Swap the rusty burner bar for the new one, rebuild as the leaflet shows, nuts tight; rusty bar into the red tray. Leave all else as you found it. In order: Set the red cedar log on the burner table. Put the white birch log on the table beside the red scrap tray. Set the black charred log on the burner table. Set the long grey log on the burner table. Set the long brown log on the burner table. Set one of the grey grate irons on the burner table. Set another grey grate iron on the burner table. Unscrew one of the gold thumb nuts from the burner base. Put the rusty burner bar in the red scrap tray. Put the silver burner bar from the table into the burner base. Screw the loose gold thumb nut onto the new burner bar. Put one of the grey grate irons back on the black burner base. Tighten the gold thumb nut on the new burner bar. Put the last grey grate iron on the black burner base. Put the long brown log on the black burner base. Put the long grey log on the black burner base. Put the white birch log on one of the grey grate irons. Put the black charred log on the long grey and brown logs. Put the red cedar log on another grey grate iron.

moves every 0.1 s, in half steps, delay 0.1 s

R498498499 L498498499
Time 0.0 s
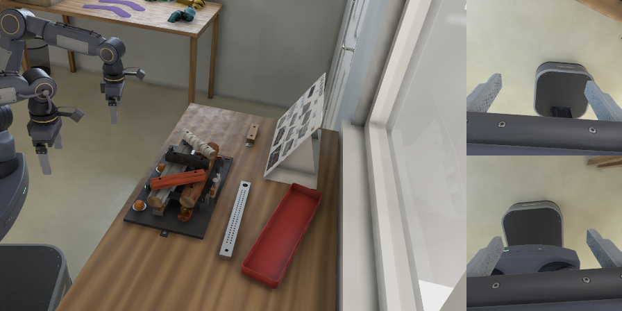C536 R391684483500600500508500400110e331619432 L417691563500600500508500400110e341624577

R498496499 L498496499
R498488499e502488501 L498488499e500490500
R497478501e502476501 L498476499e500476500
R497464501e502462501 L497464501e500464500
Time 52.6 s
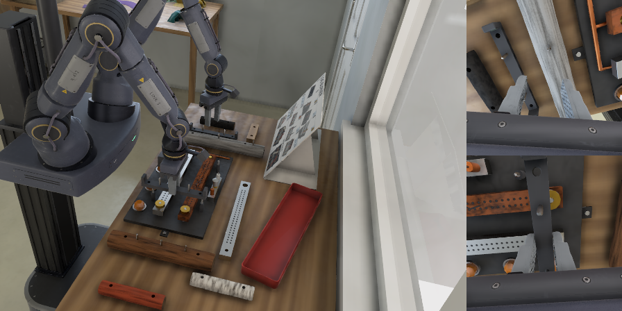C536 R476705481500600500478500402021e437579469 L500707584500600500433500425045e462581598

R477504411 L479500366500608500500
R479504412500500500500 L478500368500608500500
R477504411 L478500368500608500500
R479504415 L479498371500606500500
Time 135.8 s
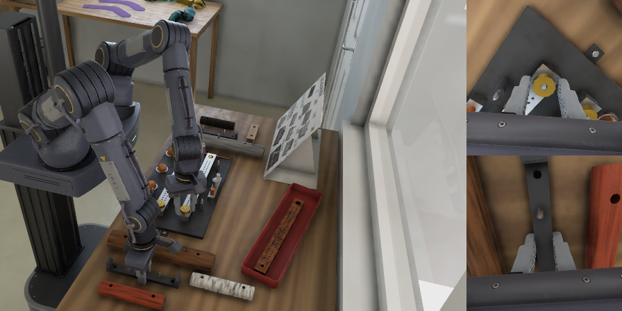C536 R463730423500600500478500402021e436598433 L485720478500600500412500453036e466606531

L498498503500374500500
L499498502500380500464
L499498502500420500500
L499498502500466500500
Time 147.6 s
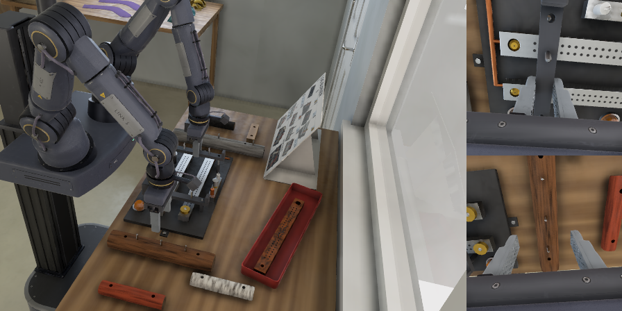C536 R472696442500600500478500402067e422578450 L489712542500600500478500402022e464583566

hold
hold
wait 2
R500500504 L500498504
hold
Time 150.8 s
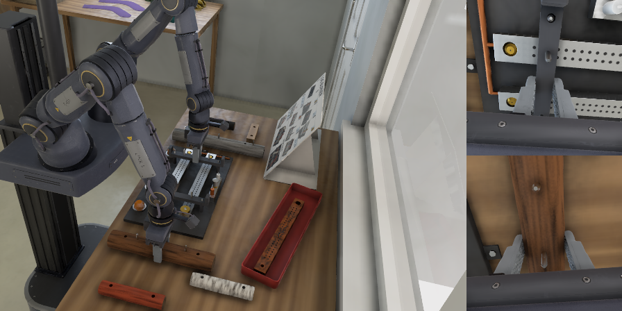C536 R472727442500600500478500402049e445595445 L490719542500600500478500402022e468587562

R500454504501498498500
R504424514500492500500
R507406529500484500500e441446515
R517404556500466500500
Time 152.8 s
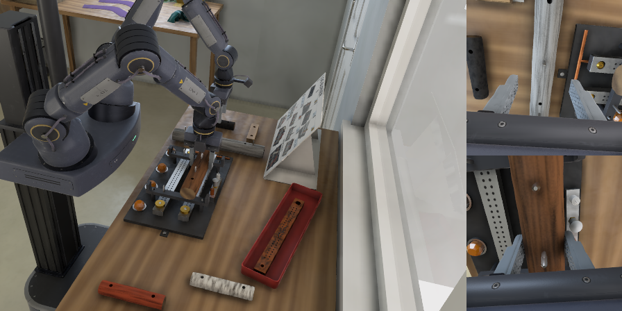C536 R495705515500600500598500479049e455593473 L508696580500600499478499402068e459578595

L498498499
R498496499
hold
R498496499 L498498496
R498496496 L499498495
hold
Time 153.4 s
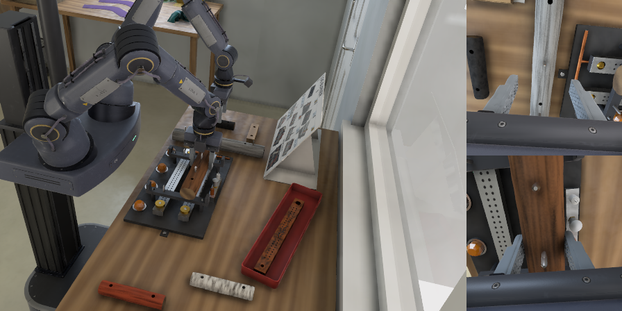C536 R495705515500600501598500478049e455593473 L508696580500600500478500402068e459578595

hold
hold
R499504502 L496520500
R500510500 L496546500
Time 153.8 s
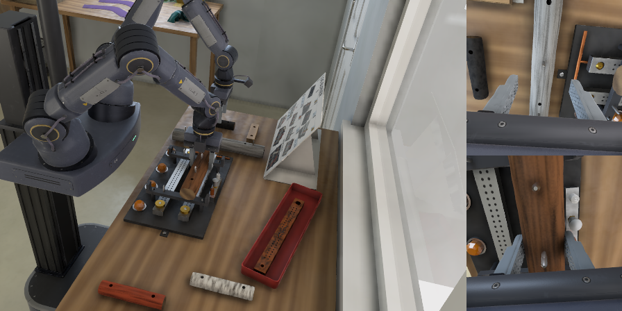C536 R495705514500600501598500478049e454593473 L508696580500600500478500402068e459578595

R500516500 L498574499
R498518499 L500590500
R497520498 L498598499
R498518499 L497594498
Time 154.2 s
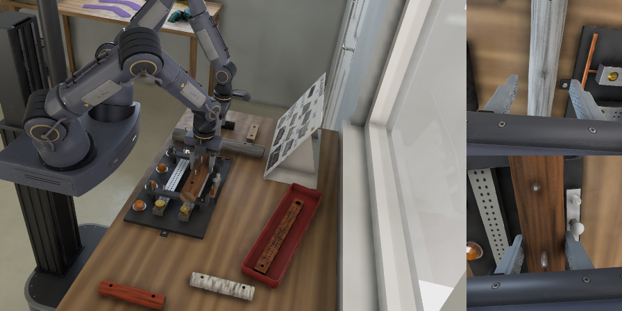C536 R495709514500600501598500478049e456595473 L508712580499600500478500402068e468585592

R498518499 L497574498
R497516501 L497556501
L497528501
hold
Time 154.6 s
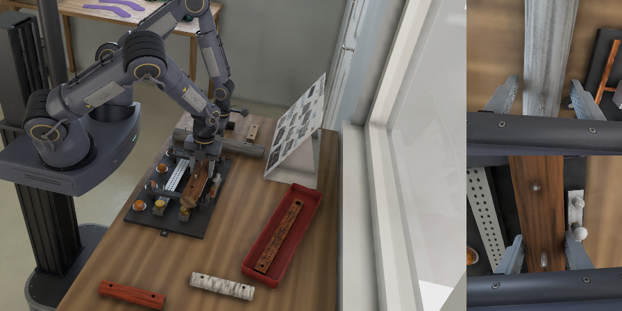C536 R495713514500600500598500478049e458597475 L508727580500600500478500402068e479595589

hold
L498496499500500500460
R498500499 L498498499500500500460
L498498499500500500460
hold
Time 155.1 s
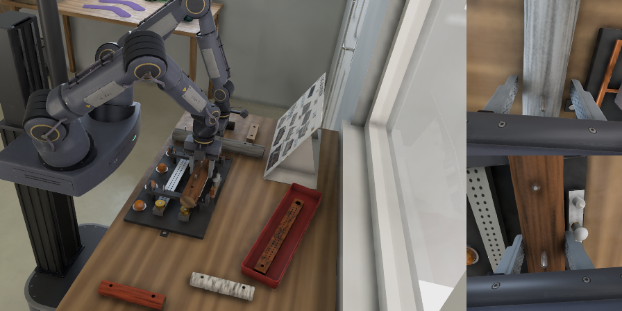C536 R495713514500600500598500479049e458597475 L508727580500600500478500402068e480596589

L498498499500500500460
L499498497501500498460
L498498499501500498490
L498498499500500500490
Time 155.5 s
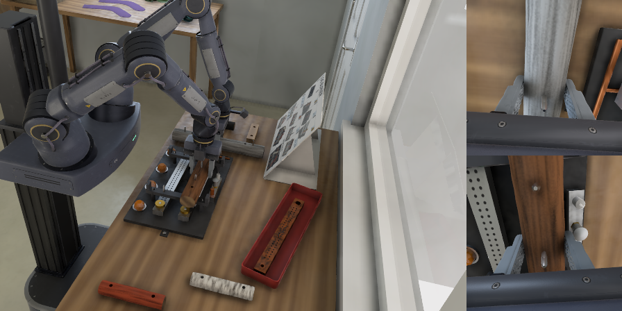C536 R495713514500600500598500478049e458597475 L508727580500600500478500402050e480596588

L498498499498500499490
hold
hold
hold
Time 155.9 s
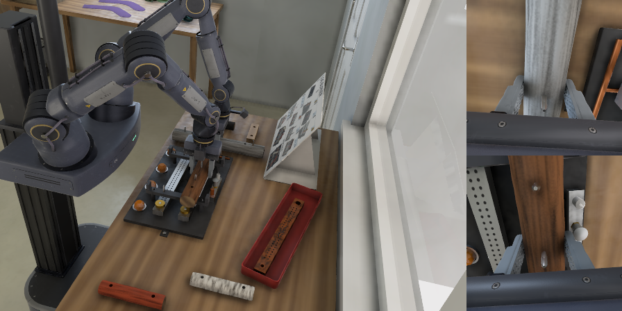C536 R495713514500600500598500478049e458597475 L508727580500600500478500402050e480596589

hold
R498502499500500500518 L498484499
L498468499
L498446499
L499426497
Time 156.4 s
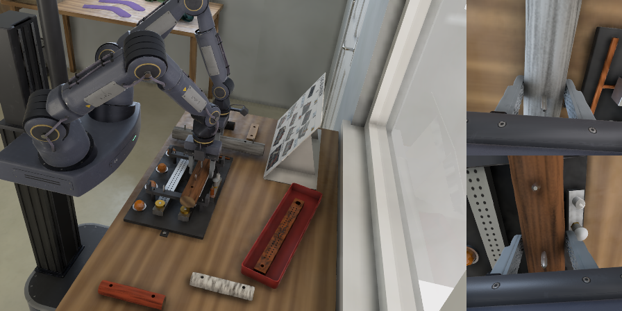C536 R495713514500600500598500478062e458597475 L508724580500600500478500402050e478594589

L499414497
L498414499
L496418495500504500500
R498494499 L493416489500508500500
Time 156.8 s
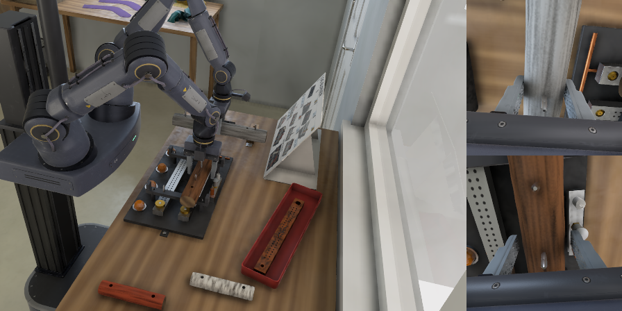C536 R495713514500600500598500478067e459597475 L508708580500600500478500402050e468584592

R498476499 L487414479500514500500
R497452498 L478420469500522500500
R499418490501504498500 L469432453501534498500
R502396476501512498488 L462448437501546498500
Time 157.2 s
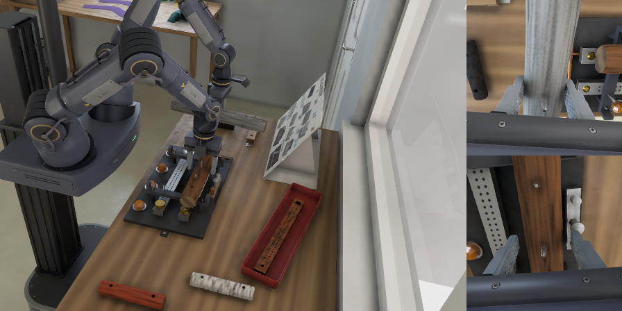C536 R495707514500600500598500478067e456595474 L505692575500600499465499406050e456576595

R511410440500528500500 L456466424500554500500
R518440404500544500500 L450482414500562500500
R524474378499556502500 L448492413500564500500
R524490369500560500500 L446496412500564500500
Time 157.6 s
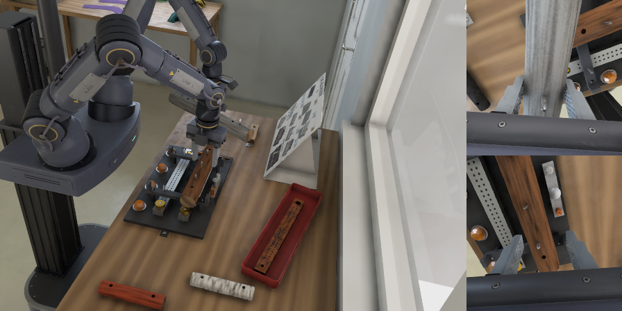C536 R498691501501600500590500457055e446586466 L496686560500600500432500427050e450573594

R525498367500562500500 L445496411500564500500
R523500370500560500500 L446496412500562500500
R524500369500560500500 L446496412500564500500
R525500371500560500500 L447498415500562500500
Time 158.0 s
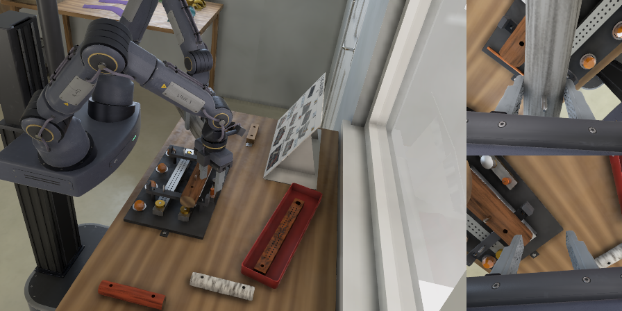C536 R503691473500600500564500423055e442586457 L486686541500600500406500465050e451573588

R525500371500560500500 L450504418499560502500
R525500371500560500500 L452512422499556502500
R525498371498560499500 L460530436500548500500
R524500373498560499500 L469546453498536499500
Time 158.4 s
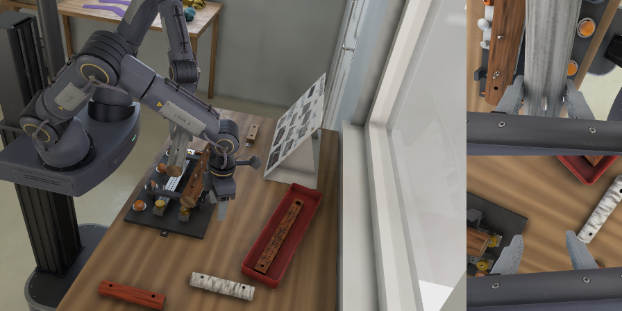C536 R509691447500600501526501403055e442590450 L476688525500600500400500507050e455575579

R524514378498558499500 L479560472498522499500
R522534388500552500500 L488562484500512500500
R516562419500538500500e533566466 L496550495500504500500
R511582444498526499500e533568470 L498536499
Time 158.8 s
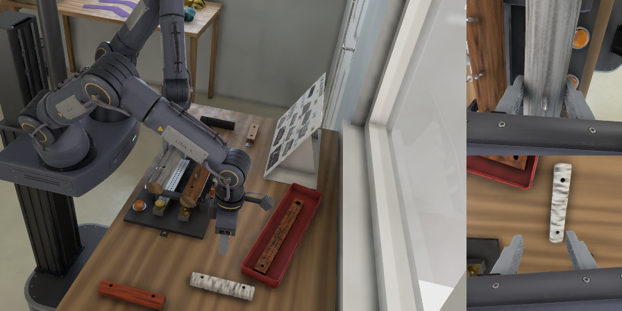C536 R514696422500600501487501401055e446598443 L473701519500600500402500522050e461580568

R504576477498512499500 L497514501
R499558493 L496502502500500500500
R500532500498502499500
hold
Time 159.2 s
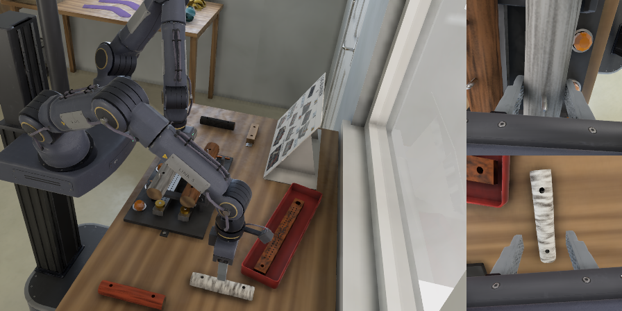C536 R515710417500600500478500402055e451609439 L472705518500600500402500522050e463583564

hold
hold
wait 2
R498496503 L500496504
R497496505 L499496506
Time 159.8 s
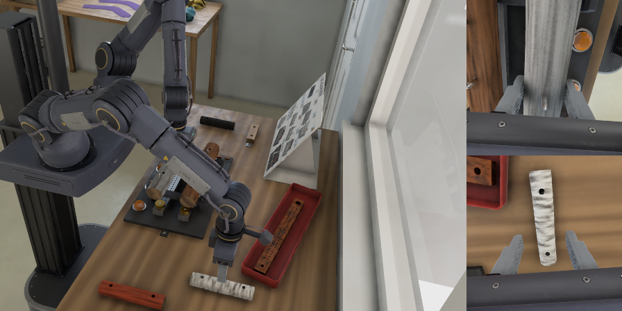C536 R515711417500600500478500402055e452610439 L472705518500600500402500522050e463583564

hold
hold
hold
R500518500 L499504502
R500540500 L501512503
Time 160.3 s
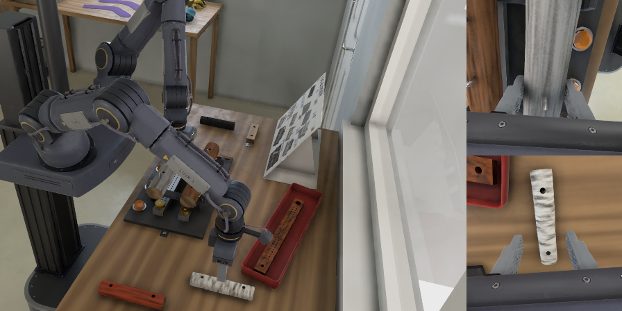C536 R515711417500600500478500402055e452610439 L472705519500600500402500522050e463582564

R498564499 L501516503
R498574499 L499516502
R497568501 L496516502
R499550502500500500460 L497518501
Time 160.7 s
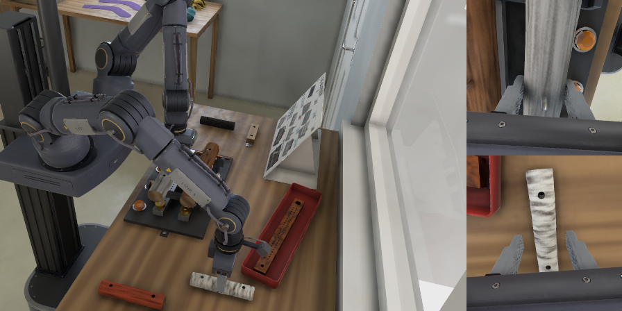C536 R515723417500600500478500402055e455617438 L473708519500600500402500522050e465584562

R499522502500500500460 L499516502
R497508501500500500460 L499514502
L499506502
R499496502500500500460
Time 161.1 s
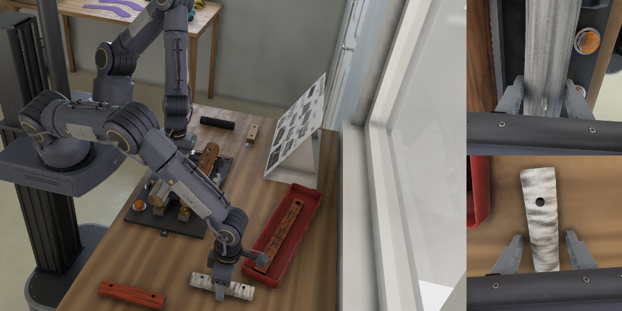C536 R515730417500600500478500402054e457622437 L473712519500600500402500522050e466586559

R499496502500500500460
hold
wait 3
R498480503 L497500501500500500518
R498458503
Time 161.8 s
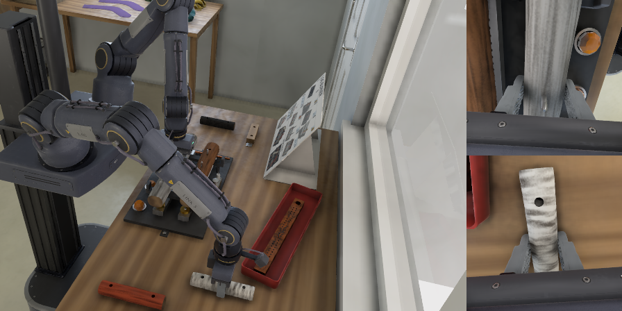C536 R515730417500600500478500402033e457622437 L473713519500600500402500522050e466587559

R498430503 L498498503
R497416505 L498498503
R498402512500502500500
R495404525500504500500
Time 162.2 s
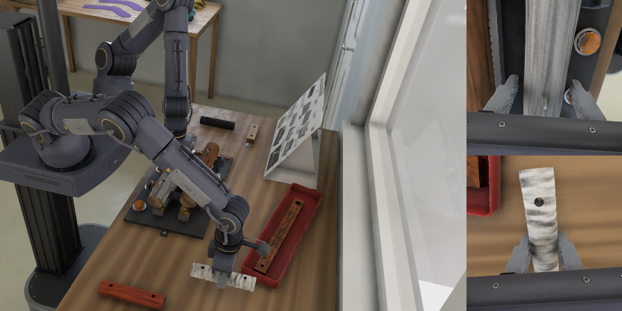C536 R515718417500600500478500402033e454614438 L473713519500600500402500522068e466587559

R490408542500506500500
R485418563500508500500 L499496502
R482436584500510500500 L499476502
R479452601500514500500 L500448504498498499500
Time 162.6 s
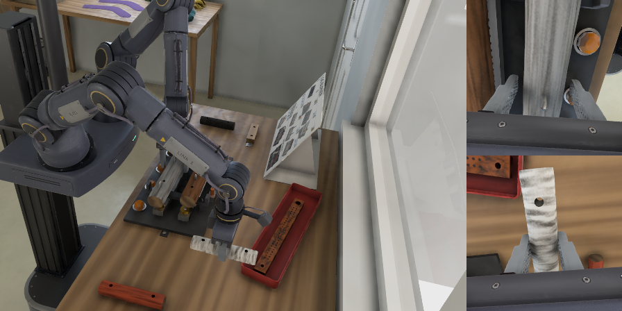C536 R514700424500600500474500403033e448601443 L473713519500600500402500522068e466587559

R476470611500516500500 L503414515498494499500
R475482617500516500500 L509394533500486500488
R473490616501516503500 L521416567500470500500
R475492617502516501500 L533450604500454500500
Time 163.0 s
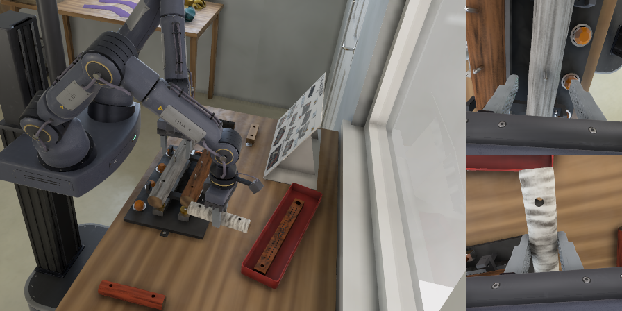C536 R509693446501600500464500407033e444590453 L474697522500600500402500517068e460579571

R476492615500516500500 L541482627502444501500
R475492617500516500500 L543494630502442501500
R475492617500516500500 L543500630500442500500
R475492617500518500500 L544500633500440500500
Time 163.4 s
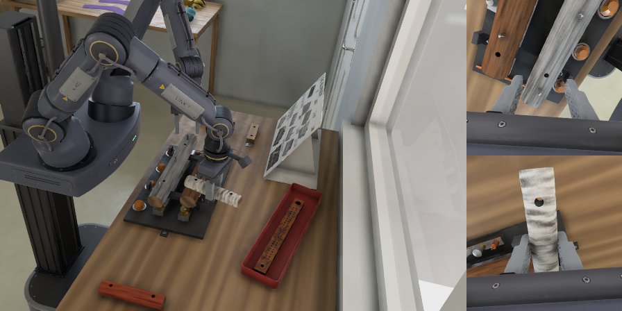C536 R504692470500600500453500412033e443584464 L481691545500600500402500482056e452574589

R474490619500518500500 L543500635500440500500
R474492614502516501500 L543498630500442500500
R474492614502516501500 L544498629503442499500
R476492615500516500500 L544498629503442499500
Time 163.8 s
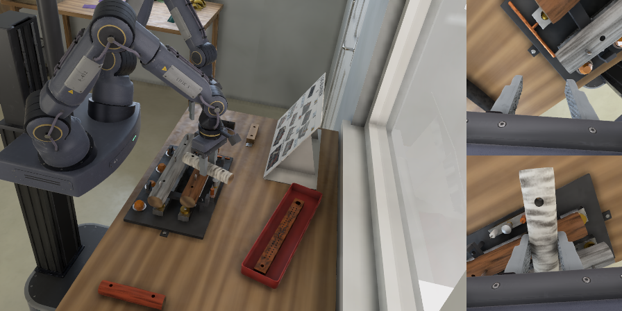C536 R499690494500600500443500418033e442581476 L491691572500600499418499443056e447573600

R476492615500516500500 L542500628503442499500
R475492617500516500500e499500559 L543502630500442500500
R473492616500518500500 L542512625500444500500
R475494612501516498500 L538528611500448500500
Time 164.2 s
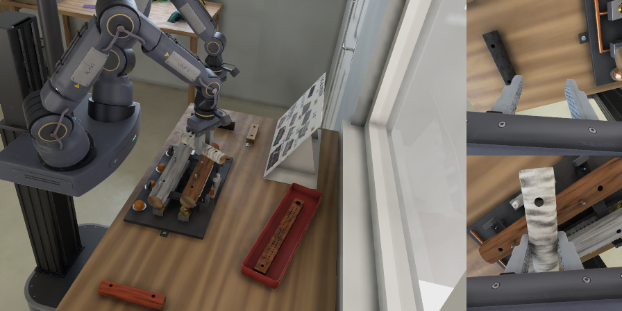C536 R494689518500600500434500425033e441580490 L500691599500600499448499415056e447575606

R477510602503514499500 L529558586503460499500
R481526586502512501500 L519582559503472499500
R487538550500508500500 L510582531503486499500
R493538521 L503564511501494498500
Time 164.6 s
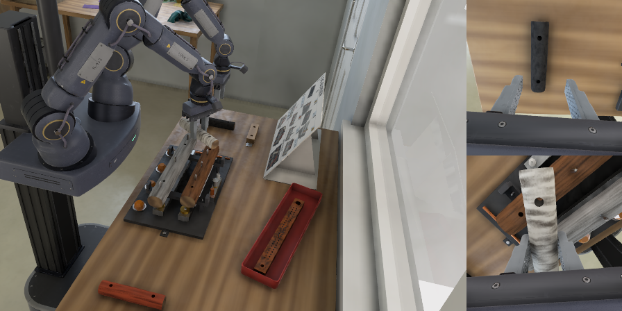C536 R490691539500600500426500433033e441583503 L506702618500600500475499403056e458582610

R495526501 L497534501
hold
hold
L499498497
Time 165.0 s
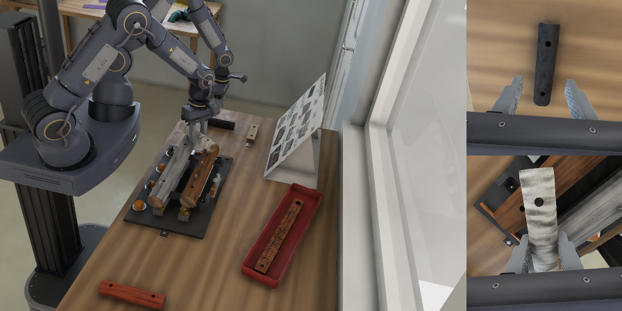C536 R489697542500600500425500433033e443585507 L507711619500600500478500402056e464587611

hold
hold
hold
R499498495 L499496495
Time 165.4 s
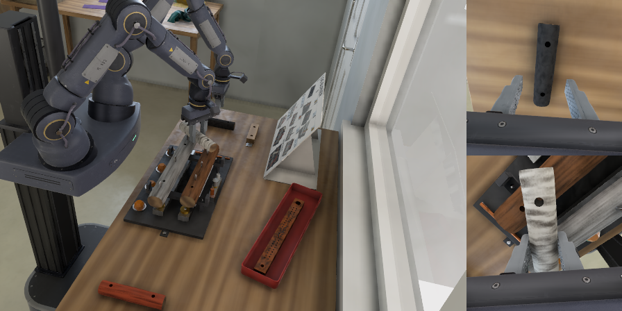C536 R489697542500600500425500433033e443585507 L507711619500600500478500402056e464587611

hold
hold
hold
R498504499 L496518500
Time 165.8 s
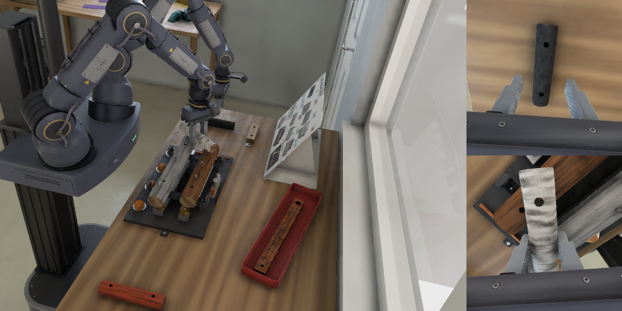C536 R489697541500600500425500433033e443585506 L507711619500600500478500402056e464587611

R500510500500502500500 L496540500
R501516498 L497566498
R501518498 L498576499
R497518498 L497568498
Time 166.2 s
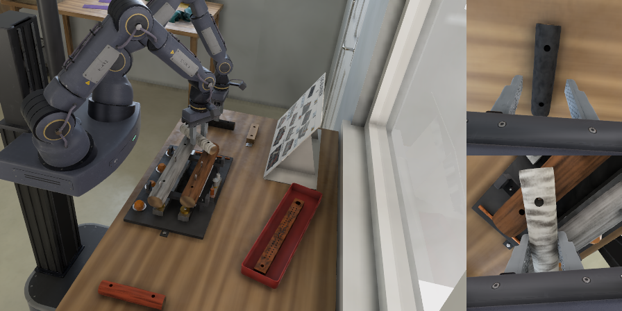C536 R490700541500600500425500434033e444586507 L507721619500600500478500402056e469591611

R497518498 L497548498500500500460
R497516498 L498522499500500500460
R498514499 L498506499500500500460
L498498499501500498460
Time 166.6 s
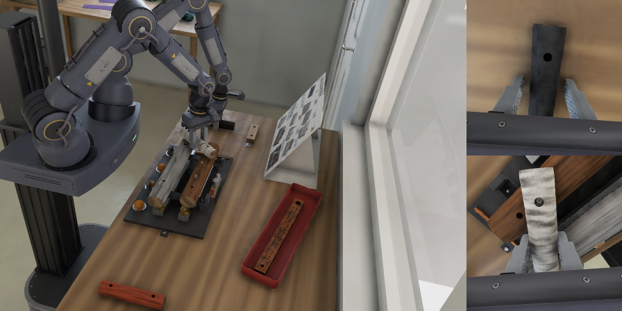C536 R490704541500600500425500434033e446588508 L507730619500600500478500402046e476599612

R498502499 L497498498501500498461
L497498498500500500500
hold
hold
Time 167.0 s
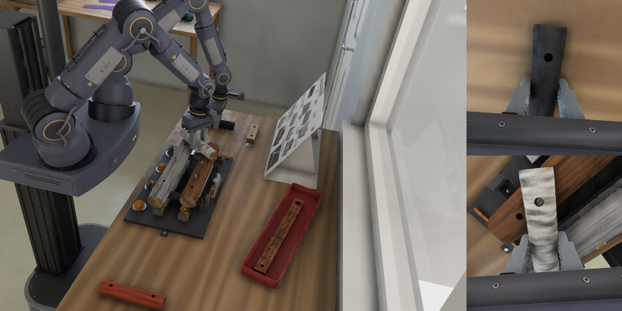C536 R490704541500600500425500434033e446589508 L506730619500600500478500402033e476599612

hold
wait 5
R497500498500500500523 L497482501
L497466501
L498444499
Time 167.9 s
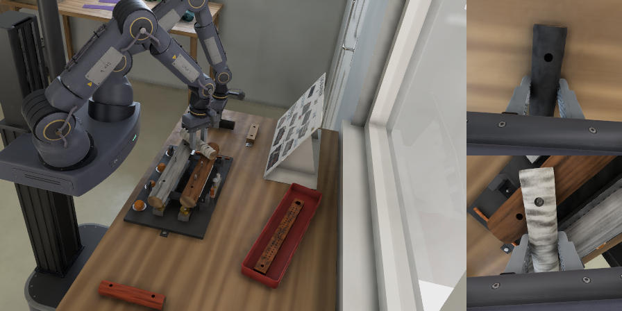C536 R490704541500600500425500434033e446589508 L506728619500600500478500402033e475598612

L498428496
L498418492
L495416488
L493416475
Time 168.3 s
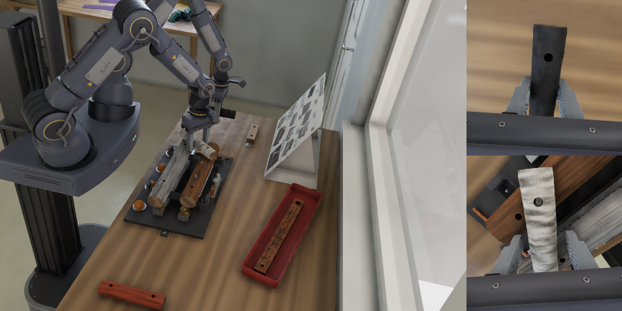C536 R490704541500600500425500434056e446589508 L506714618500600500478500402033e467589611

R498494499 L490420462
R498474499 L484430443
R499450495 L482440430
R493428473501496498500 L479456416
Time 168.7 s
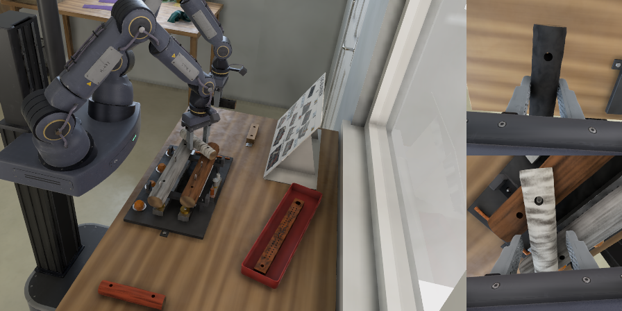C536 R490701541500600500425500434056e446588508 L504698609500600500478500402033e456579607

R484424443500492500500 L477470407
R476454406500488500500 L475480398
R471496380500484500500 L477488399
R466520366500482500500 L476492397
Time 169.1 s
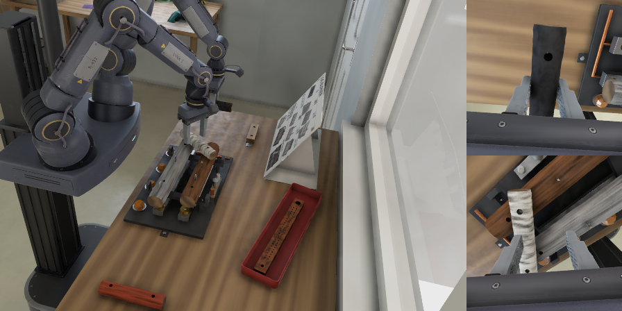C536 R487690528500600500429500429056e438579497 L500693591500600500478500402033e450575601

R466522366500482500500 L475492398
R466522366500482500500 L475490398
R468522367500482500500 L473492397
R468522367499482502500 L476492397
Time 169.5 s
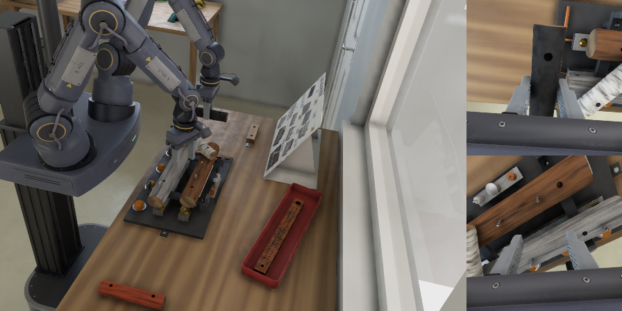C536 R480695500500600501439501421056e435576481 L495691570500600500478500402033e450573594

R467522368497482501500 L477492399
R467522368498482499500 L477492399
R468522371500484500500 L474492400
R468522367500484500500 L473492397
